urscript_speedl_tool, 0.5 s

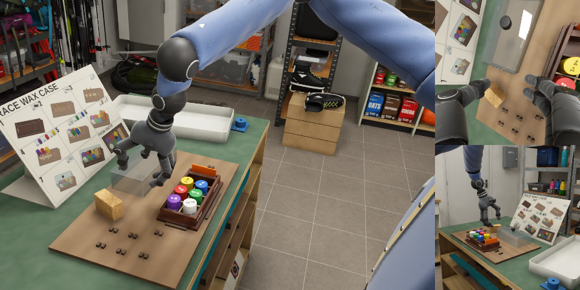R -173 567 808, -33 92 22, 93 35 -8, 67, tips 0 -45 177, 15 44 178, -15 44 178. Camera 687, 3 51 86, 100 -6 0

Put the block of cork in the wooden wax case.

speedl(in_tool([-0.064, -0.067, 0.026, -0.29, -0.12, 0.61]), a=5)
rq_move(142)
set_thumb([0.000, 0.000, 0.000])
set_index([0.000, 0.000, 0.000])
set_middle([0.000, 0.000, 0.000])
